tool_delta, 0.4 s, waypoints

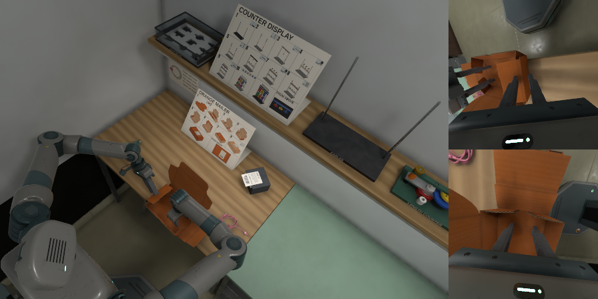R -62 1463 560, 1 100 1, -68 1 -73, 50. L -211 1417 691, 35 88 -32, -65 47 60, 28. Base. Camera 2308, 9 82 57, 99 -11 0

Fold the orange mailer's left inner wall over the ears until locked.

R529497444500500500574 L500503501499500500499 B500500500
